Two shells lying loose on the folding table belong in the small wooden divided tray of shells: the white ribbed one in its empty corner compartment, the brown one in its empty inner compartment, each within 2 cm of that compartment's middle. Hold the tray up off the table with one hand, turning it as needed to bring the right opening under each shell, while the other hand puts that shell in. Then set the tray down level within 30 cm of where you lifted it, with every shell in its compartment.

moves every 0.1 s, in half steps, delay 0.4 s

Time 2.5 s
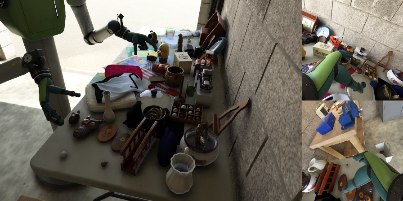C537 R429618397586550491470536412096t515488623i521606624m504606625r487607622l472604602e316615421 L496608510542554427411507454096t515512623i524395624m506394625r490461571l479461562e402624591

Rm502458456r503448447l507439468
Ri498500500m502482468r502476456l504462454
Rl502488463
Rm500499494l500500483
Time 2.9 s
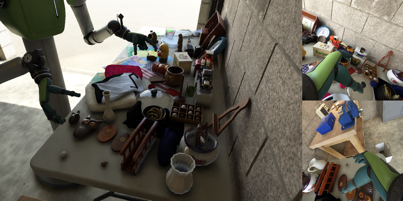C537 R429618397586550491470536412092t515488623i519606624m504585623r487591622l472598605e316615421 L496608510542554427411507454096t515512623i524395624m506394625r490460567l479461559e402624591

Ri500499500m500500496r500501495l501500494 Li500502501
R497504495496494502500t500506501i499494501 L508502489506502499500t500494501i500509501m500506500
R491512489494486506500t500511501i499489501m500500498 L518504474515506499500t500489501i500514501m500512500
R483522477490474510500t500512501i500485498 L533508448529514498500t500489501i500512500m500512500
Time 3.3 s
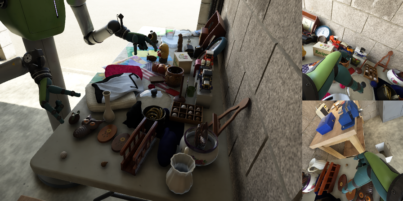C537 R429618397586550490470536412072t515488623i516605624m506544579r490540571l478539565e316615421 L496608510542554427411507454096t515512623i524395624m506394625r490460567l479461559e402624591

R477530467484462513500t500511499i500486493 L550512425544520496500t500487500i500510499m500512500
R473536460482454517500t500511494i500487486e433424441 L562514409553524496500t500487500i500511500m500512500e631476439
R470540457478450519500t500513486i501489485e440412437 L568516399557526496500t500487500i500512500m500512500e632464425
R470542457477448520500t500511484i500497492e451408440 L570520395559526495500t500487500i500513500m500512500e620456411
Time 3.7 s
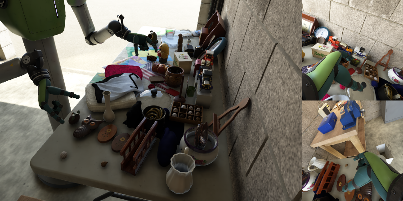C537 R429618396586551492472534410066t515491624i515601625m506544575r490540567l479539560e313613419 L497609508541557429411509456095t515509624i524401626m506397625r490460567l479461559e407624589

R471542456478446521500t500506489i501497495 L567522394559528495500t500489500i500512500m500512500e602450403
R471538456479448521500t500504494 L563530399556526494500t500490500i500512500m501512500e580448401
R471540459478448519500t500502500i501497499r500500499 L557540405550524495500t500491500i500512500m501512500e561450403
R475550463478452519500t501508498i501492498m500500497r500500497l500501498 L545546425538518498500t500491500i500505500m500512500
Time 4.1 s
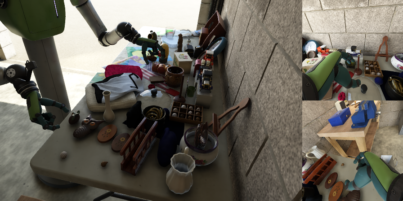C537 R424626390579560510497520402040t515507621i515581615m506544574r490540566l479539559e300598408 L508612492533577446406523475063t515493624i524416625m506413625r490460567l479461559e433619576

R484566470482458517500t500502499i500499500m501500500r500500499l500501500 L529550450524512498500t500490500i500505500m500505500
R494576485488470511500t501506498i501495499m500500499r500500499l500500499 L519566469514508497500t500497500i500503500m500505500
R505576497493486504500t500497500i499504501m500500502r500500502l500500501 L514582476508504498500t500496500
R510566506496496502500l500499501 L511590483504502500500t500498499m500503499
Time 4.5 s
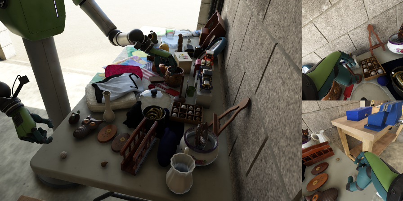C537 R416637381558576528538505408028t516517607i516576607m506544574r490540566l479539559e295580397 L524620468528594481405530510032t515478624i524433626m507430625r490460567l479461559e452608554

R508548507i499504501r500500501 L507586492t501488496i499506498m499506497r500500497l500499499
R506528506 L504576498500502500500t500499500i500501500m500501500r500500499l500499500
R501510502 L504556500t500493498i500504499m500504499r500500498l500500499e495502496
R500502500 L502534499t501489497i499505498m500505498r500500497l500500498
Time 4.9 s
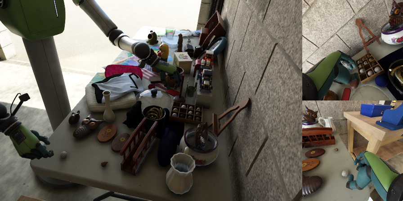C537 R414652377545583532558500418021t516522606i517572607m506544573r490540565l479539559e301580395 L530634460529596493407529520018t515471624i524438625m507438626r490460567l479461559e453606545

L500512500t500502502i500498501m500498501r500500501l500500501
Lt499506503
Lt499509503r500500502l500500502
Lr500500501
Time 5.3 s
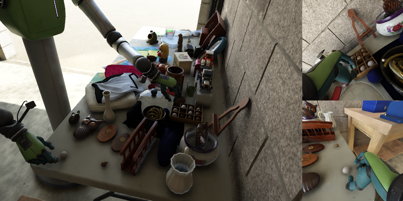C537 R415660378544584531558500418027t516518607i516576608m506544574r490540566l478539560e303585397 L531650459528596494407529522009t515465623i523441625m506441624r490460565l479461559e450607542

L501508502
L504520503
L504526503
L501526502
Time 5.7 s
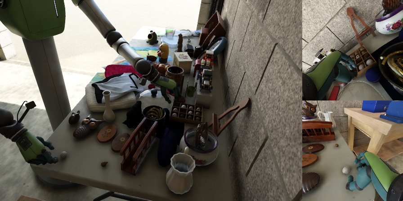C537 R415660378544584531558500418027t516518607i516576608m506544574r490540566l478539560e303585397 L531651459529596493407529522010t515465624i523440626m506440625r490460566l479461559e450607542

L498518501
L500508500
hold
L500500500
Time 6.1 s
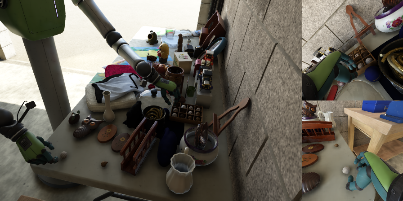C537 R415659378544584531558500418027t516518607i516576608m506544574r490540566l478539560e303585397 L532655459528596493407529521013t515467624i523439626m506439625r490460566l479461559e450607541

hold
L500504500
L500508500
L500510500
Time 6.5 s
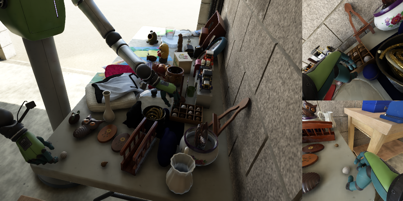C537 R415659378544584531558500418027t516518607i516576608m506544574r490540566l478539560e303585397 L532657459528596493407529522013t515467624i523439626m506439625r490460566l479461559e449608540

L500512500
L500512500
L500510500
L500512500
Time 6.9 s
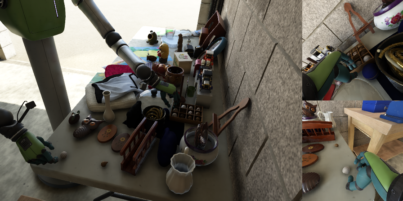C537 R415659378544584531558500418027t516518607i516576608m506544574r490540566l478539560e303585397 L532658459528596493407529522013t515467624i523439626m506439625r490460566l479461559e449608540

L500512500
L500508500
L500500500
Li501499499
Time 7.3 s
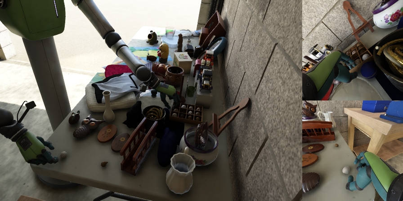C537 R415659378544584531558500418027t516518607i516576608m506544574r490540566l478539560e303585397 L532661459529596493407529522013t515467624i523439626m506439625r490460566l479461559e449608539

hold
Lt500501500
hold
Li500500501
Lt500496500i500502501m500504500
Li500503501m500505500
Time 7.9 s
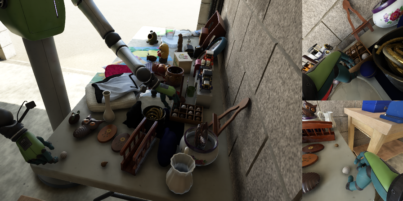C537 R415659378544584531558500418027t516518607i516576608m506544574r490540566l478539560e303585397 L532662459528596493407529522012t515467624i524439625m506439625r490460566l479461559e448608539

Lt500495500i500505500m500505500
Lt500496500i500506500m500500499
Lt500496500i499507499
Lt500496500i499504500
Lt500498499i499503499m500501500
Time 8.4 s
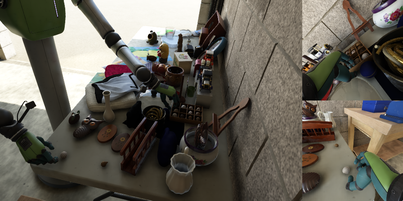C537 R415659378544584531558500418027t516518607i516576608m506544574r490540566l478539560e303585397 L532662459528596493407529522007t515464624i524441626m506442626r490460566l479461559e448608539

Lt501491497i498506498m500505499r500500498l500500499
Lt502485494i498509496m499508497r500500497l501500497
Lt502483493i498510496m499508497
Lt502483493i498511496r500500497
Lr500500497l501500498
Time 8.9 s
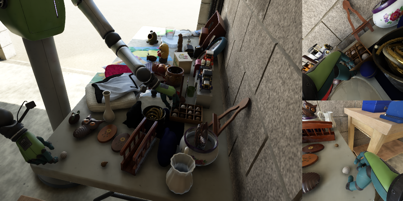C537 R415659378544584531558500418027t516518607i516576608m506544574r490540566l478539560e303585397 L532661459528596493407529522003t515461625i524444627m506442625r490460566l479461559e448608539

Lm500507497l500500498
Lr500500497l500500498
Lr500500497l500500498
R502502504 L500498500499500498500
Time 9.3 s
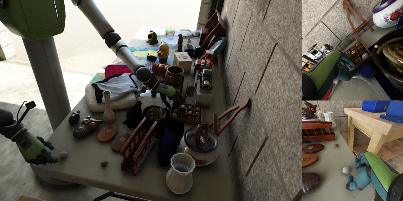C537 R415659378544584531558500418027t516518607i516576608m506544574r490540566l478539560e303585397 L532662459528596493407529521000t515459624i524445626m506445625r490460563l479461557e448608539

R510508515 L498492501499500489500r500499498l500499498
R518516524 L496488502497500481500
R521522521 L496484500494500476500
R517522511 L497478499494502473500r499499499l500499499
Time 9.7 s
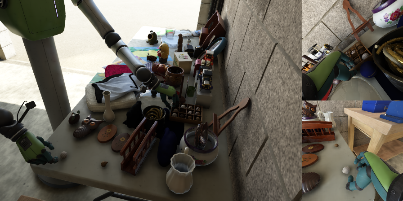C537 R415660378544584531558500418027t516518607i516576608m506544574r490540566l478539560e303585397 L532662459529596493407529521000t515459624i524445626m506445625r491460559l479461554e448608539

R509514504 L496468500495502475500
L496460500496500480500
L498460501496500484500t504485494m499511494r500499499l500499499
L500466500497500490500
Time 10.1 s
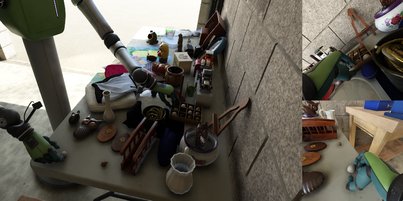C537 R419663382544584531558500418027t516518607i516576608m506544574r490540566l478539560e305590399 L532659459542590491412543520000t515459624i524445626m506444625r491459558l479460552e446610542

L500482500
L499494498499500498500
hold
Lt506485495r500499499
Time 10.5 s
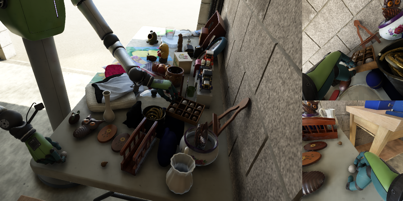C537 R419664382544584531558500418027t516518607i516576608m506544574r490540566l478539560e306591400 L531651459553584488418554519000t512459623i524446626m506442626r490459557l478459552e445612545

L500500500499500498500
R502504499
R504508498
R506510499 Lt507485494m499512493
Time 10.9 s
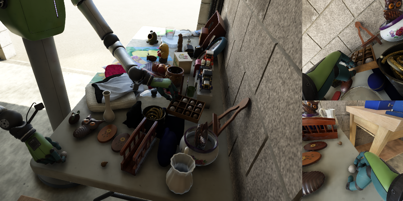C537 R419664382544584531558500418027t516518607i516576608m506544574r490540566l478539560e306591400 L532649459554583488419556519000t512459623i524446626m506442626r490458556l478458551e445612546

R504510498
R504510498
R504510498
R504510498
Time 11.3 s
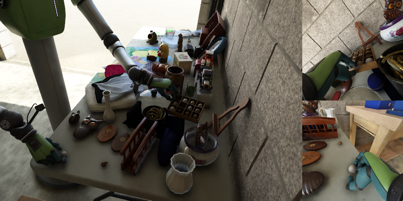C537 R420665382544584531558500418027t516518607i516576608m506544574r490540566l478539560e307592400 L532649459555583488419556519000t513459624i524446626m506442626r490457555l478458551e445612546

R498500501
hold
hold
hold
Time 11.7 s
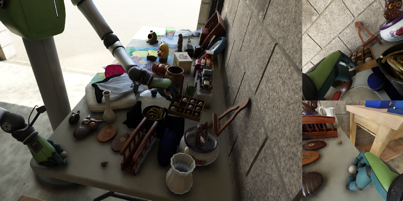C537 R421667381545584531558500418026t517518607i516575607m506544574r490540566l478539560e308593400 L532649459555583488419556519000t513460623i524446626m506443625r490457555l478458551e445612546

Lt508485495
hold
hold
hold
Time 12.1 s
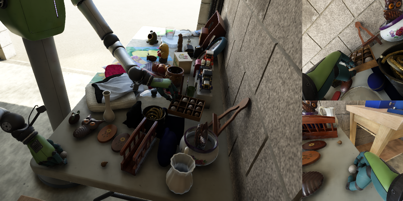C537 R421667381544584531558500418027t516518607i516576608m506544574r490540566l478539560e308593400 L532649459555583488419556519000t513460623i524446626m506443625r490457555l478458551e445612546

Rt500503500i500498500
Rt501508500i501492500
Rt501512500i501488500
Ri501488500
